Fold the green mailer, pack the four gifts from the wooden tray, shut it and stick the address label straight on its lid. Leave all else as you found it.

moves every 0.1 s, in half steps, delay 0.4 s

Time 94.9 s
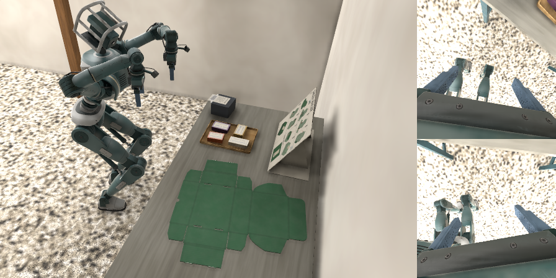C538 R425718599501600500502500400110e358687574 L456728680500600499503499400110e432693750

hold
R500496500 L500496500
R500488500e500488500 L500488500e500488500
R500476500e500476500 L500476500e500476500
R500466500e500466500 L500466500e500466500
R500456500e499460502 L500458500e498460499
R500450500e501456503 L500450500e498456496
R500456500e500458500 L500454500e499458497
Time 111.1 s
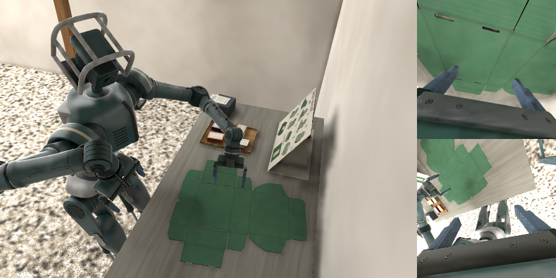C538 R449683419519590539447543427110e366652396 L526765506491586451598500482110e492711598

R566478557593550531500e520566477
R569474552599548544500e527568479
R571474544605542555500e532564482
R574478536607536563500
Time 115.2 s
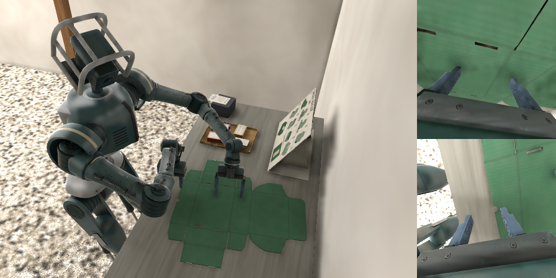C538 R469766508501600503598500481053e464702431 L527780505491587451598500482100e491718593

hold
hold
R500530500 L500518500
R498560499
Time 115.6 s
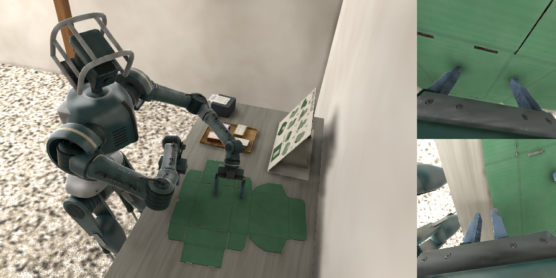C538 R469766509500600500598500481017e465702434 L527781505490586451598501482100e491719593

R501570498500498500500
R504566498e495524509
R503552499e496518507
R503532499
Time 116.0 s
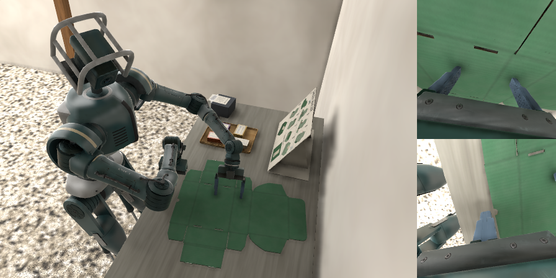C538 R469769509500600500598500481000e465704434 L527781505490586451598501482100e491719593

R503514499
hold
hold
R506504501
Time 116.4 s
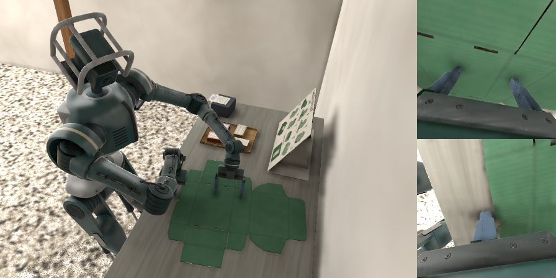C538 R469783509500600500598500482000e463710436 L527781505490586451598501482100e491719593

R512500503
R520500502
R520500498
hold
R511500497 L498520499
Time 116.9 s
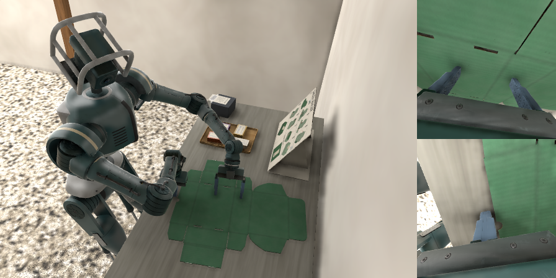C538 R469784509500600500598500482000e463710436 L527781505490586451598501482100e491719593

hold
hold
R508494498
R508488498
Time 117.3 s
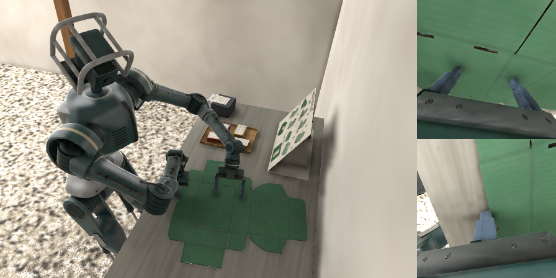C538 R471784509499600500598501482000e463710436 L527781505491586451598500482100e491719593

R510480499
R513472498
R517464498
R523460497
R528458496
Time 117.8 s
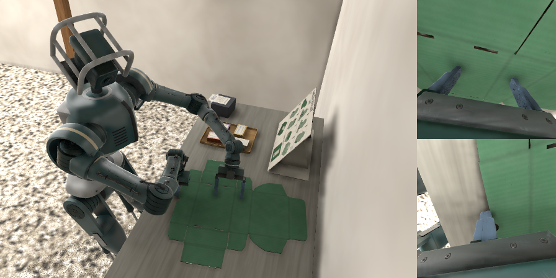C538 R471783509499600500598501482000e463710436 L527781505491586451598501482100e491719593

R536458494
R547460491
R555466489
R563476488
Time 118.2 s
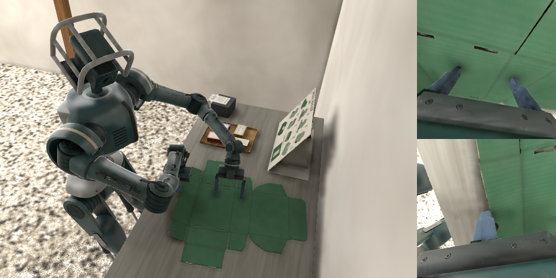C538 R473776509499600500598501482000e464706435 L527781505491586451598500482100e491719593

R570486488
R574502485
R571518486
R563538488e504508516
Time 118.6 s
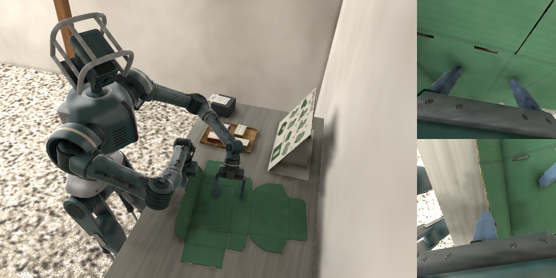C538 R480767507498600500598502482000e465701435 L527781505491586451598500482100e491719593

R553548489
R537542492
R523528493
R503498490
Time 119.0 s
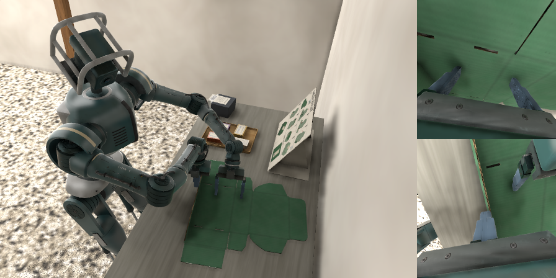C538 R495765505500600500598500482000e466699436 L527781505491586451598500482100e491719593

R488470486
R482454483
R475448479
R456454460
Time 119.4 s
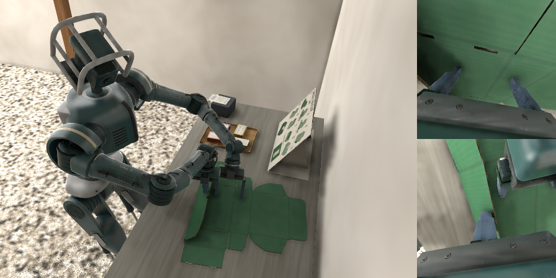C538 R502772503499600500598501482000e467702439 L527781505491586451598500482100e491719593

R443464443
R460482458
R488496486
R499500497
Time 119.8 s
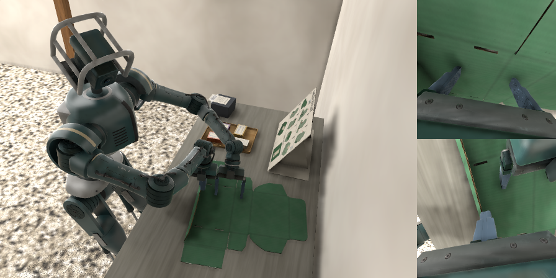C538 R498764500500600500598500482000e466698433 L527781505490586450598501482100e491719593

hold
R497500494500500500540
R475500471500500500540e483488469
R451500446500500500540
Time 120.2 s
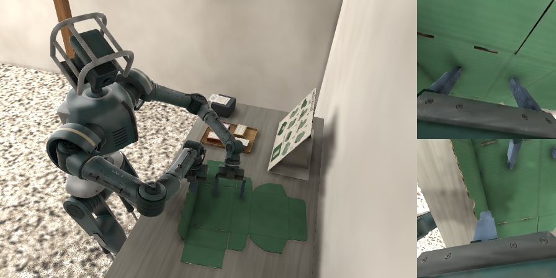C538 R490759492500600500598500482000e461695423 L527781505491586451598501482100e491719593

R439500434500500500540
R437500433502500501540
R438500431501500503540
R438500431499500502540
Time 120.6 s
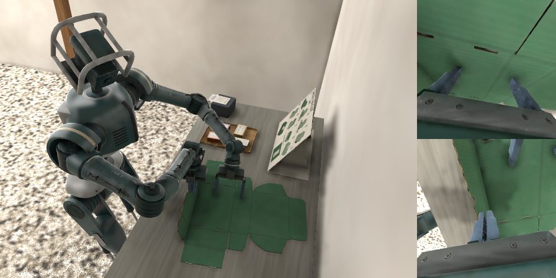C538 R488759489500600500598500482008e460694420 L527781505490586450598501482100e491719593

R438500431499500502540
R441504435
R452526448
R465554461
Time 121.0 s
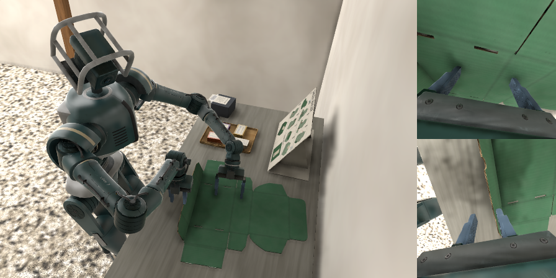C538 R474758475501600500598499482044e447693404 L527781505491586450598501482100e491719593

R483576478
R502580492e501530505
R533552491e516514509
R562518485e522500510
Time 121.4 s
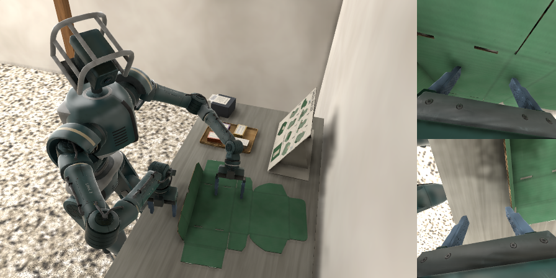C538 R461760461500600500598500482080e431693393 L527781505491586451598500482100e491719593

R574500493e530496516
R574498504e540500523
R569500520e547502530
R562500537
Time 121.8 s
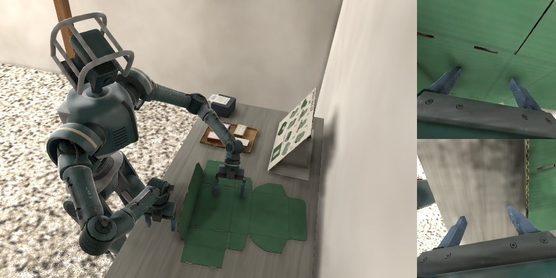C538 R462775457500600500598500482084e429699393 L527781505491586451598500482100e491719593

R549500547
R536502554
R522502557
R509500556
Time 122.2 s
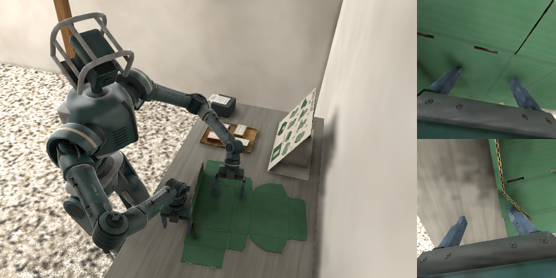C538 R477775458499600500598501482084e438699398 L527781505491586451598501482100e491719593

R499500546
R495502536500500500460
R498502522500500500460
R506502506501500498460
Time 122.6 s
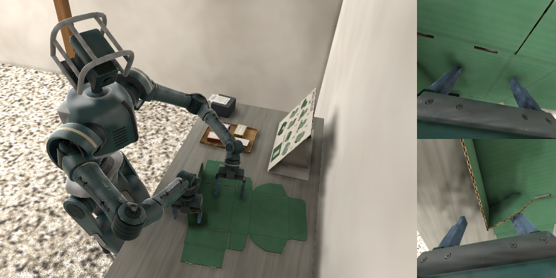C538 R485775470499600500598500482084e448701407 L527781505491586451598501482100e491719593

R510502499501500498460
R510502499502500501460
R511502502501498503460
R512502500500500500490
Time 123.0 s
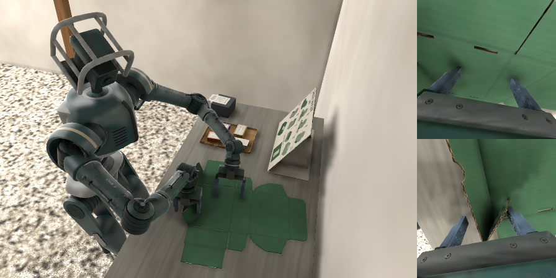C538 R484775478500600499598500481075e452702412 L527781505491586450598501482100e491719593

R512502500500500500490
R512502500500500500490
R507502500500500500490
R503500499500500500472
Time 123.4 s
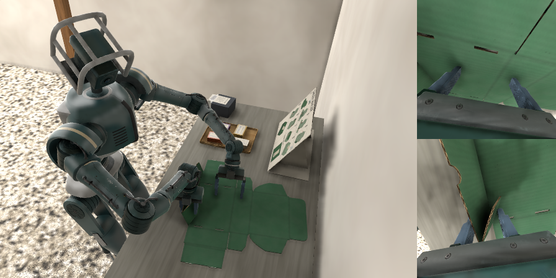C538 R486775478500600500598500482039e453702413 L527781505491586451598500482100e491719593

hold
R503502499
R503502499
hold
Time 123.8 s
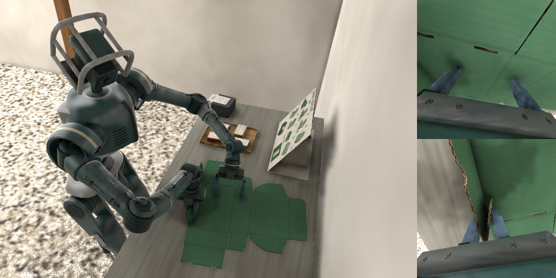C538 R488775478500600500598500482026e453702414 L527781505491586450598501482100e491719593

hold
hold
R496500500501500503520
R493498500
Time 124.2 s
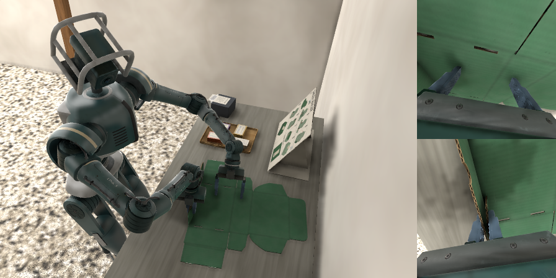C538 R488775478501600500598499481010e453702414 L527781505491586450598500482100e491719593

hold
R502496501500498500500
R504478498e504480498
R506456497
R509446493
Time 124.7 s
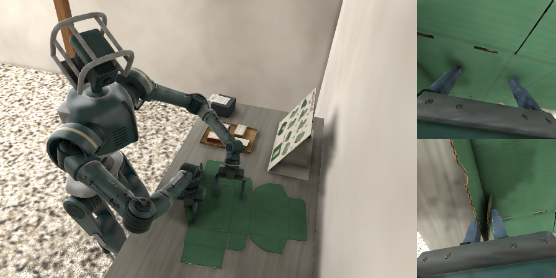C538 R487775478500600500598500481026e453702413 L527781505490586450598501482100e491719593

R510446492500502500470
R524448479500506500500
R537454464499514502500
R550476455501534503500
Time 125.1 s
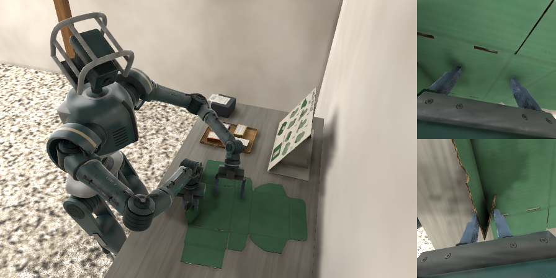C538 R488768478500600500598500482030e453699412 L527781505491586450598501482100e491719593

R558498448502554501500
R560512445500564500500
R559516447500564500500e500502500
R558518448500562500500
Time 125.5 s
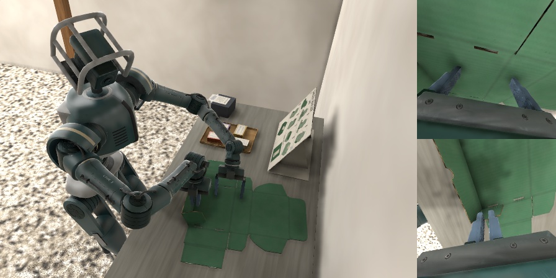C538 R494757472500600500596500474006e452693410 L527781505491586450598500482100e491719593

R559518447498564499500
R552524447498564499500
R546532446501562498500
R542538441501562498500
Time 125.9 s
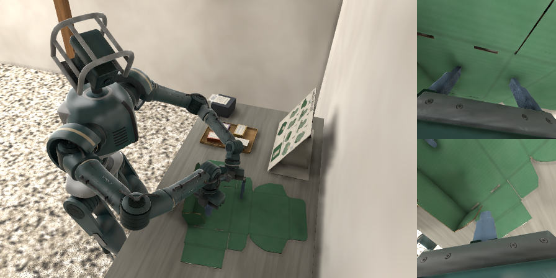C538 R507759460500600500573501432000e452694409 L527781505491586450598500482100e491719593

R537542441500562500500
R536542442500564500500e510512515
R534544446498560499500e509518519
R528552456499540497500e508526521
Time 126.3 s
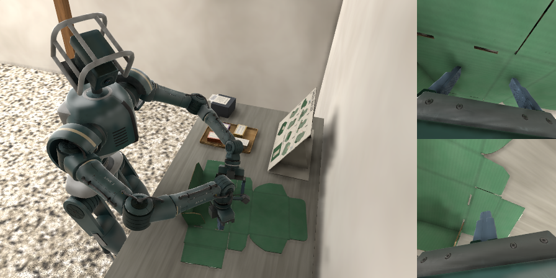C538 R517765448500600500533500405000e453697411 L527781505491586450598500482100e491719593

R520564470501520498500
R512550484500508500500
R505532499
R502516501
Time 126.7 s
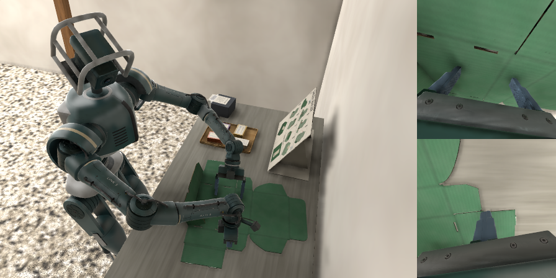C538 R525775436499600500488500401000e455701415 L527781505491586450598500482100e491719593

hold
hold
hold
hold
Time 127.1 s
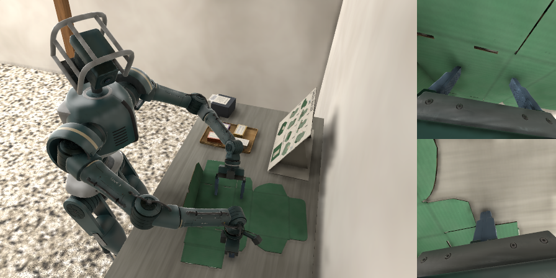C538 R526784434499600501481500402000e456706420 L527781505491586450598501482100e491719593

hold
R504502500
hold
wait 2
R500506500
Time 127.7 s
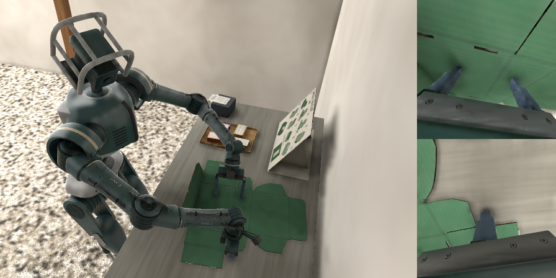C538 R526784433500600500482500402000e456707420 L527781505491586450598501482100e491719593

R500510500
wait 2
R501506510
R503502518
R504502525
R505502519
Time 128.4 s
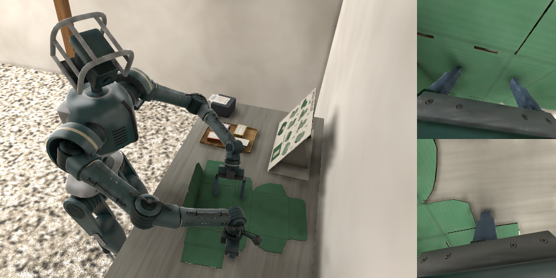C538 R527785434500600500482500402000e457707420 L527781505491586450598500482100e491719593

R503502511
hold
hold
R501502505
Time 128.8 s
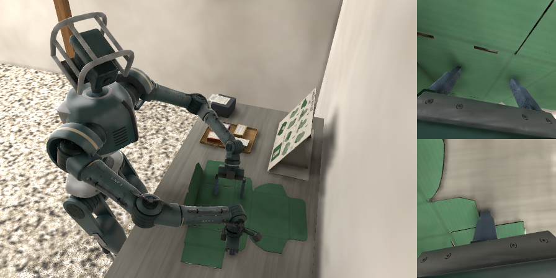C538 R527785437500600500482500402000e457707421 L527781505491586450598501482100e491719593

R502502508500500500500
hold
hold
R502496508
R504488509
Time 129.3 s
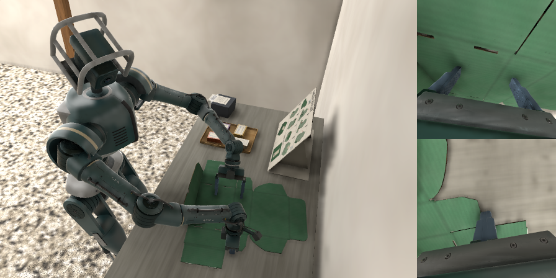C538 R527785438500600500481500402000e458707422 L527781505491586451598501482100e491719593

R503480511
R504474514
R503468518
R505462524
